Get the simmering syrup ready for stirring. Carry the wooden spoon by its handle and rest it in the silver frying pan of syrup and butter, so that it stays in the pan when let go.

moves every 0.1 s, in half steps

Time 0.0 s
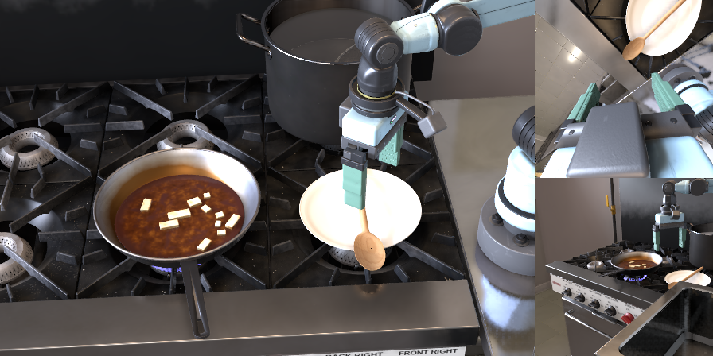C540 R528701485500600500553500585094

hold
R501504511500502500500
R500510529500506500500
R500516550500516500500
R502522567500526500460
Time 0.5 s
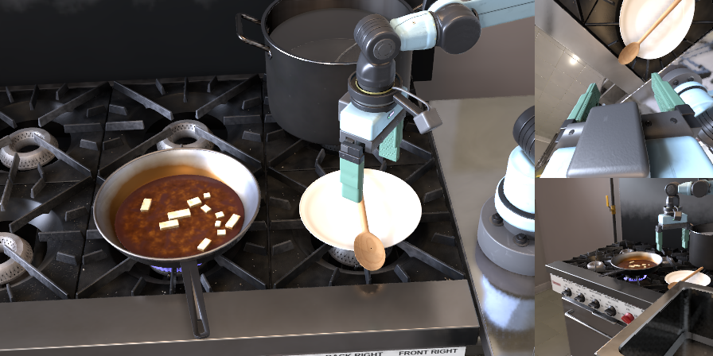C540 R528703489500600500557500582094

R501524575500534500460
R502526580500538500460
R502528582500538500470
R501530584502538501500
R502532582502538501500
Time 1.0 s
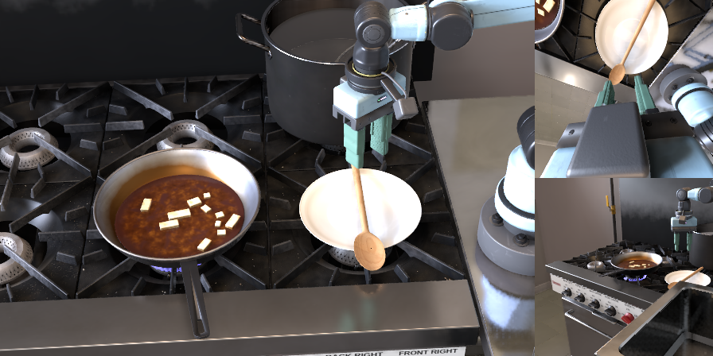C540 R528710511500600499581501559036

R500534579502540499500
R501538577501540498500
R501542577500540500500
R502548573502538501500
R501552569502538501500
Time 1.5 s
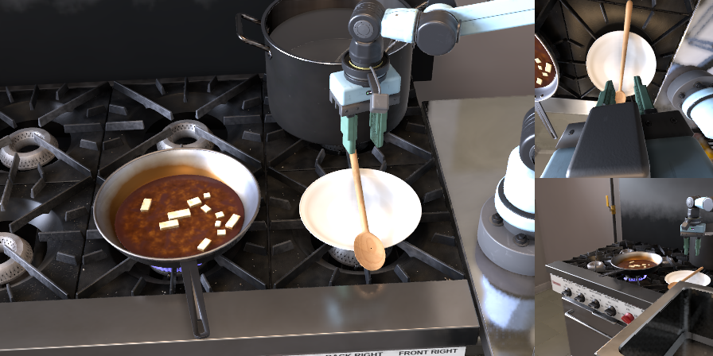C540 R528721529500600500596500529036

R500558558502538501500
R500564550500538500500
R500564535500530500500
R500558521500520500500
R500540508502510501500
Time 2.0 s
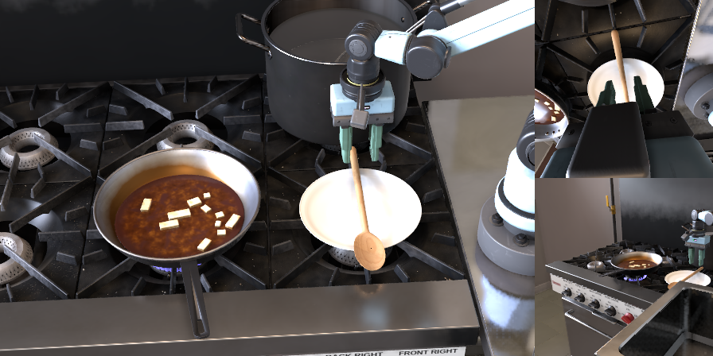C540 R528735538500600499600500505036

hold
R500504500
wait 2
R499516498501502498500
R497532497
R497544497
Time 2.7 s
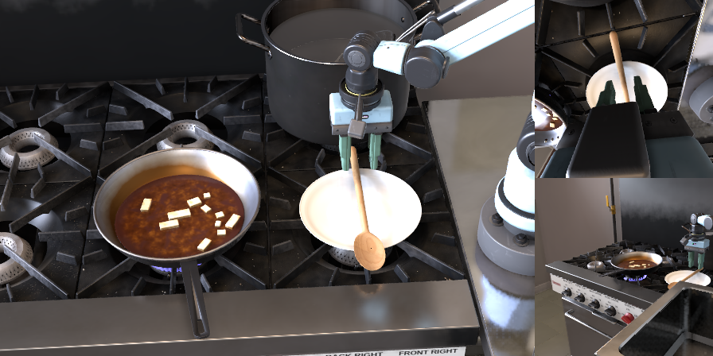C540 R528739538500600500600499503036

R498544499
R500538500
R500528500
R500514500
hold
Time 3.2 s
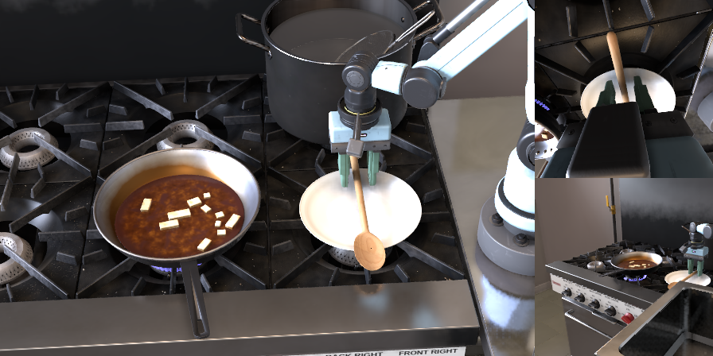C540 R528747538501600500600499503036

hold
R500500500500500500464
hold
hold
hold
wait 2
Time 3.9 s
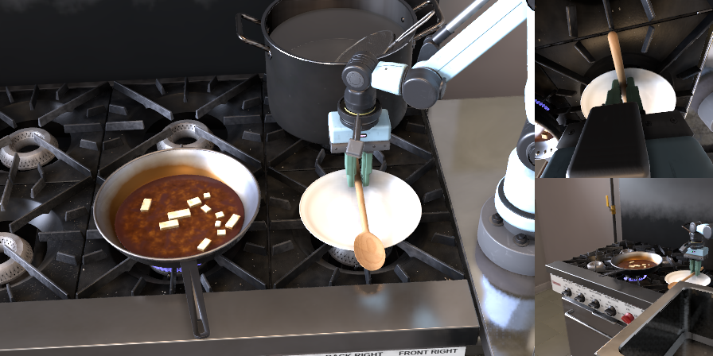C540 R528747538501600500600499503013

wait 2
R500498500
R500486500
R500472500
R500452500
R500438500
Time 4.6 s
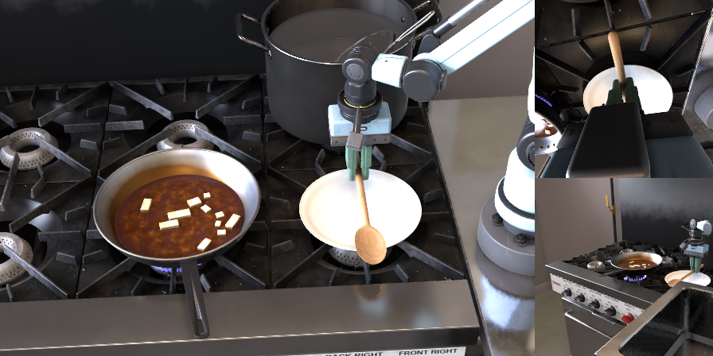C540 R528743538501600500600499503011

R500438500
R500450500
R500470500
hold
hold
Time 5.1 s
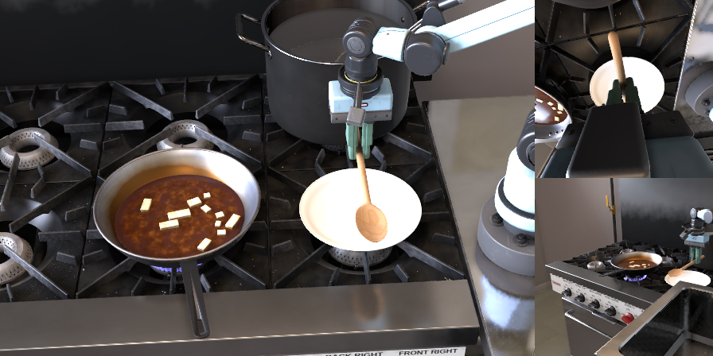C540 R528732538501600500600499503011

hold
hold
R477494500498504499500
R454486499498510499500
R427480500500520500500
R411480499500532500500
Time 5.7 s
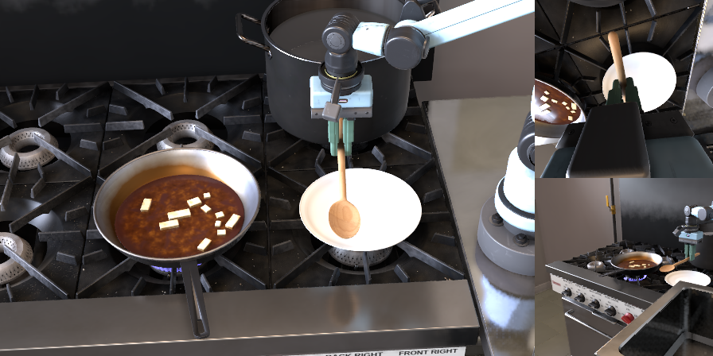C540 R518730538501600500600499494011

R400484501499540502500
R402488499499542502500
R411494499502542501500
R420500502504540499500
R434506504511540497500
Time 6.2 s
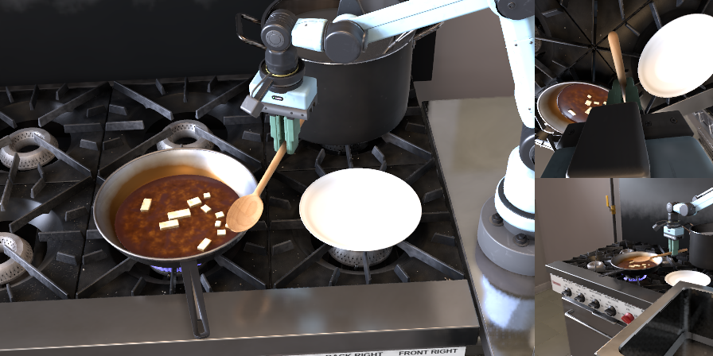C540 R496728538502600501592499461011

R449508504516538494500
R462512504519536491500
R472516504518534488500
R480518503518530488500
R487518502516526488500
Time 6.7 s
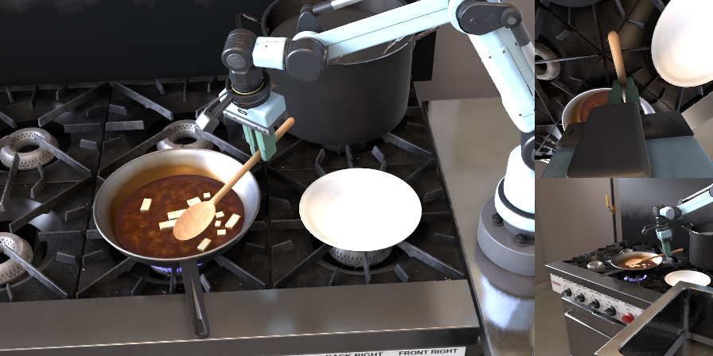C540 R488732539513598515577500436011

R493520502513518489500
R497524503511512491500
R499524502
R500522500503502497500
R500514500
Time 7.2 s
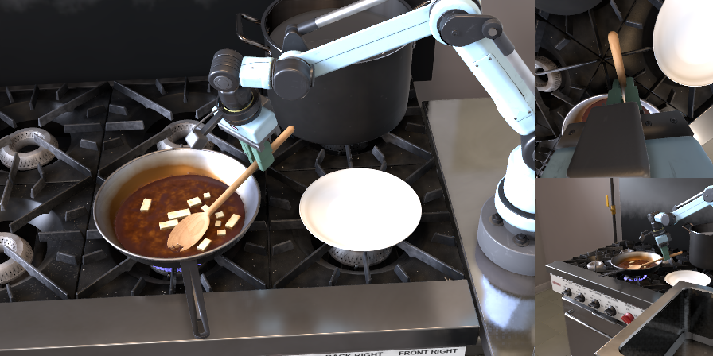C540 R488737540520596520572500430011

hold
hold
hold
hold
hold
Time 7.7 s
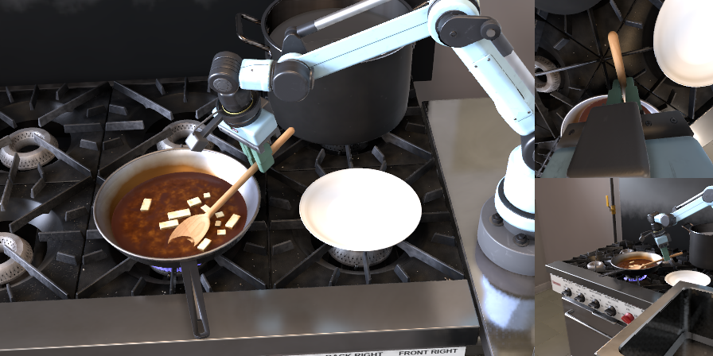C540 R488737540520596520572500430011

R500500500500500500529
hold
hold
hold
hold
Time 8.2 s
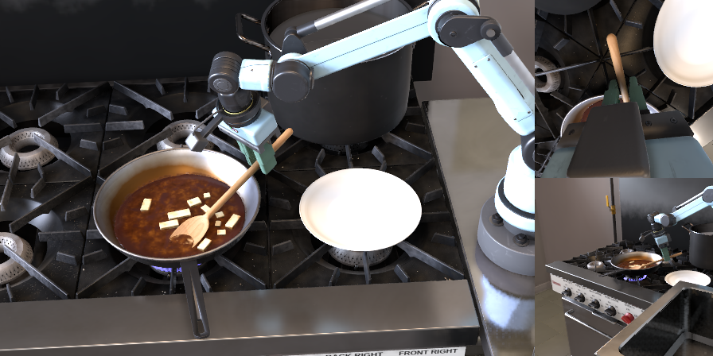C540 R488737540520596520572500430029

hold
hold
hold
R500494500
R503476503
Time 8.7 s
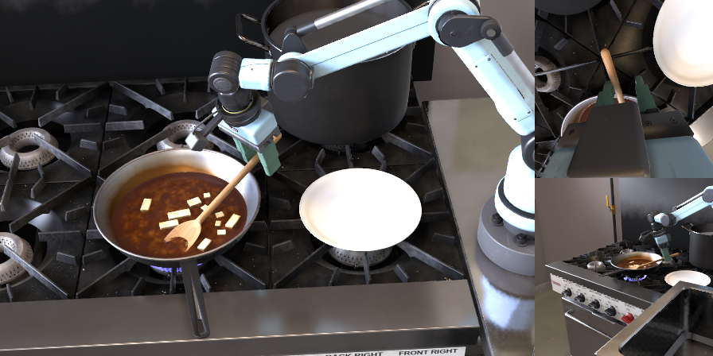C540 R488737540520596520572500430040

R509452505
R520426502
R532406497
R541398489
R544404484
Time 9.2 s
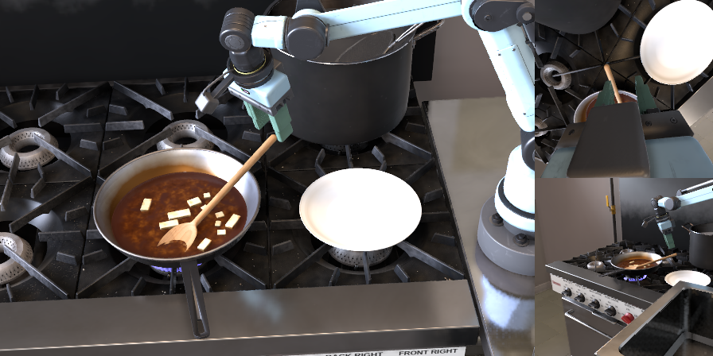C540 R494717539520596520572500430040

R540424482
R532446484
R519472491
R507490496
hold
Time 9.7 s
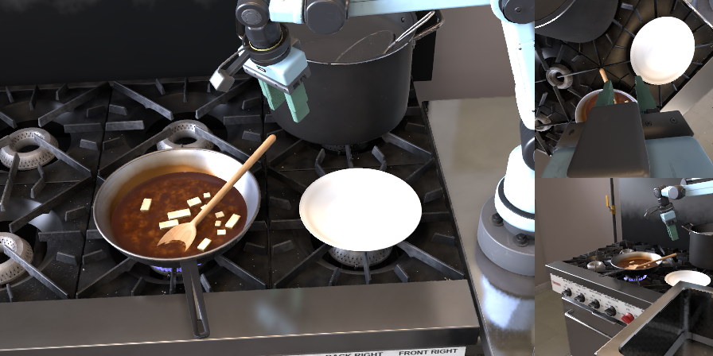C540 R500707536520596520572500430040

hold
hold
hold
hold
hold
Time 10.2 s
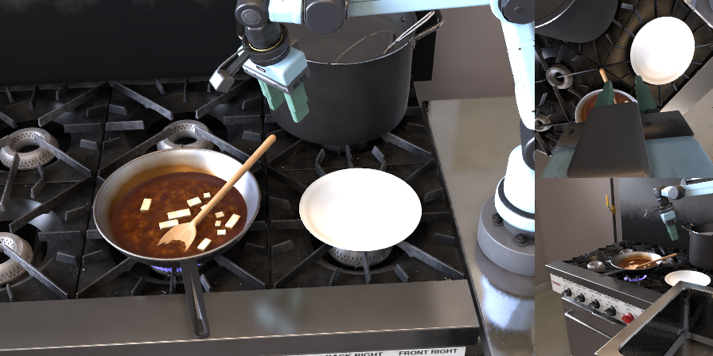C540 R500707536520596520572500430040

hold
hold
hold
hold
hold
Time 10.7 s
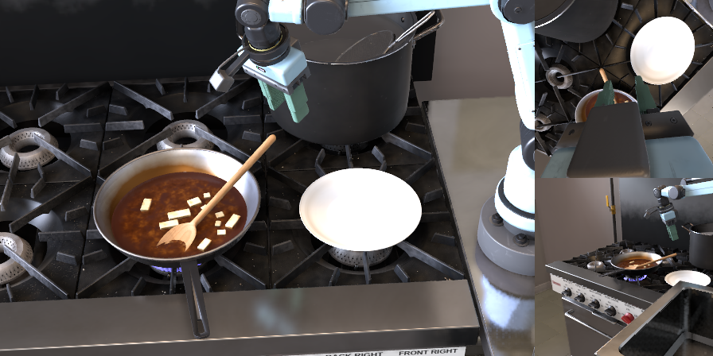C540 R500707536520596520572500430040

hold
hold
hold
hold
hold
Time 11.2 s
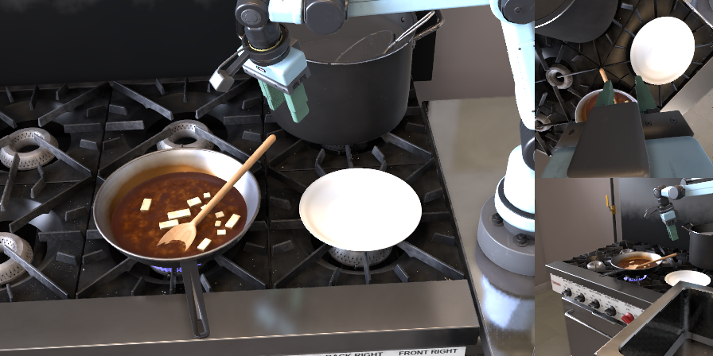C540 R500707536520596520572500430040

done
